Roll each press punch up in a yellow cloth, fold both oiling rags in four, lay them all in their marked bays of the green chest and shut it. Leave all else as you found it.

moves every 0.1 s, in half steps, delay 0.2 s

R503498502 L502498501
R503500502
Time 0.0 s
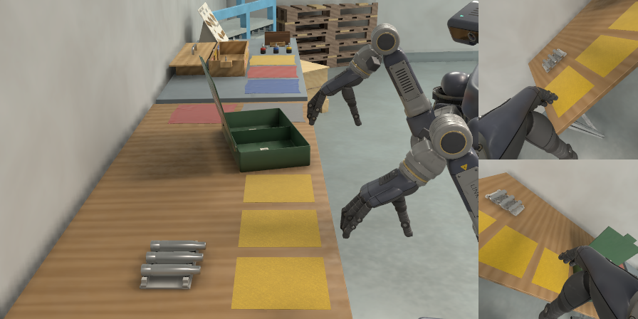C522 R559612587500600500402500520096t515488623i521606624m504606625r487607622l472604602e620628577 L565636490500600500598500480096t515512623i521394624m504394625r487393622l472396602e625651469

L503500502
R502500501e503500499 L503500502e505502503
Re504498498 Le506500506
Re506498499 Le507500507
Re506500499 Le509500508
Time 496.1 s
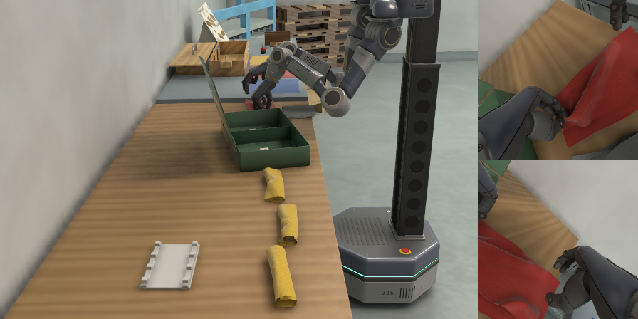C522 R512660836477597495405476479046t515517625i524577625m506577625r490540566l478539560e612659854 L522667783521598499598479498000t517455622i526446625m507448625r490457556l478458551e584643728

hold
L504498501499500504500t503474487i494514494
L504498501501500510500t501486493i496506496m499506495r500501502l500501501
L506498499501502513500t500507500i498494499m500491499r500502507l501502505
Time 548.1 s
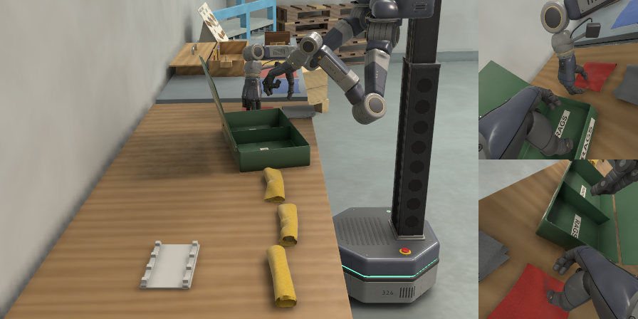C522 R512665778498597524495524403040t515519624i524575625m506574625r490540566l478539559e572624835 L533636741492600505585509448067t515494624i524412625m506412625r490460566l478461559e609643705

R501458517491514496500t500499500 L504498515503494507500
R495458526489520498500 L506500521503494509500
R488464535490526501500 L507500526505494511500
R484472542493530503500 L508500532507492512500
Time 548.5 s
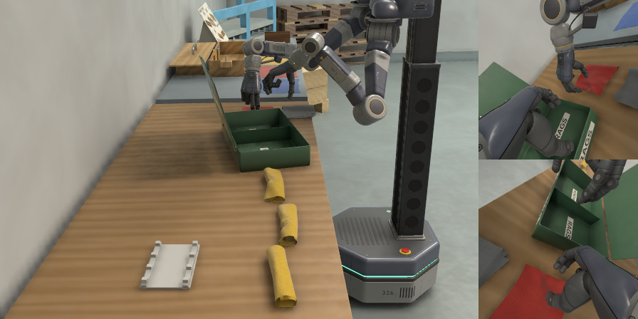C522 R512658780502598518486518403045t515517624i524576625m506577625r490540566l478539559e572625839 L533636744488599507586514452070t515496624i524411625m506411625r490460566l478461559e611646708

R482480548493532503500 L510500536507492514500
R481482550492532504500 L510500538506492516500
R481482550492530504500 L509500540506490516500
R481482550493530503500 L509502544507490514500
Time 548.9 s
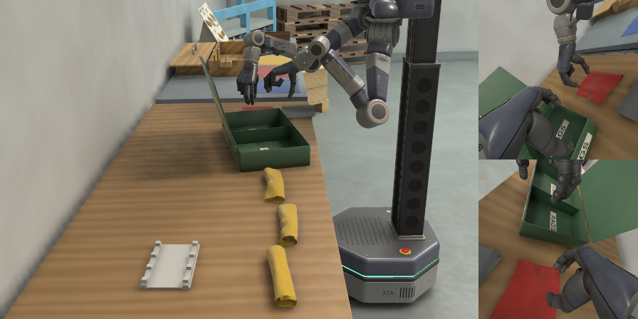C522 R508653789503599511464512407045t515517624i524576625m506577625r490540566l478539559e573630845 L534637751478597510587525457070t515495624i524411625m506411625r490460566l478461559e616652716

R479484549493532503500 L508504546507490514500
R478484548494532506500 L508506546506490513500
R478484548494532506500 L505506547504490512500
R474484545493532503500 L504508548502490511500
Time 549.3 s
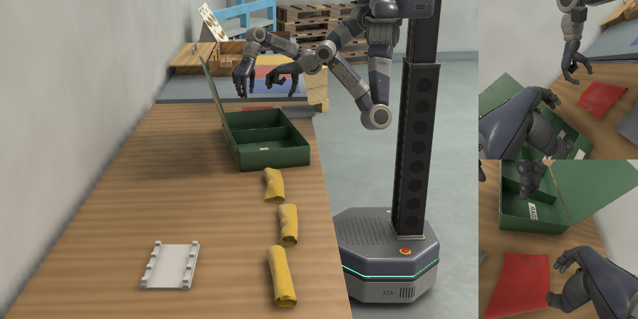C522 R503649800503600505443506418045t515517624i524576625m506577625r490540566l478539559e575633850 L535637760466593513587536466070t515495624i524411625m506411625r490460566l478461559e623659730

R472486542493530503500 L504512548503492509500
R471488540497530505500 L503512545503492509500
R467490538497532505500 L504510541502492508500
R465490534498532506500 L505510539500492507500e543496577
